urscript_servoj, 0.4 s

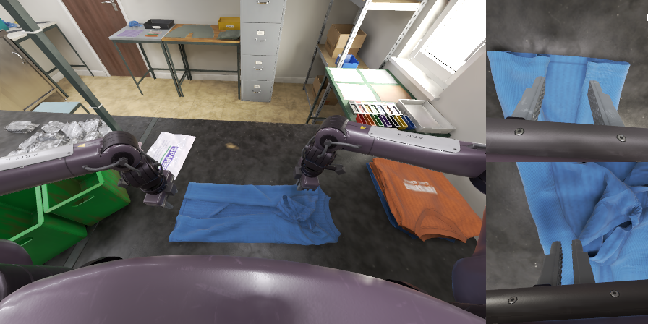R joints 88 47 -105 107 -74 -7 60, 442 -196 114, 2 0 -100, -100 1 -2, 11. L joints 91 75 -109 128 -72 -14 51, 352 286 123, 7 0 -100, 100 -1 7, 49. Torso joints 826. Base. Head 4 54. Camera 129 6 687, 58 4 -81, 7 -100 0
servoj([1.5431, 0.8214, -1.8320, 1.8682, -1.2940, -0.1215, 1.0410]) # right
rq_move(229) # right
servoj([1.5905, 1.3090, -1.9109, 2.2380, -1.2622, -0.2523, 0.8864]) # left
rq_move(141) # left
set_torso([0.826])
set_base([0.000, 0.000, 0.0000])
set_head([0.0700, 0.9411])

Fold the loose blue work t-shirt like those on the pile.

servoj([1.5386, 0.8041, -1.8294, 1.8253, -1.2968, -0.0922, 1.0173]) # right
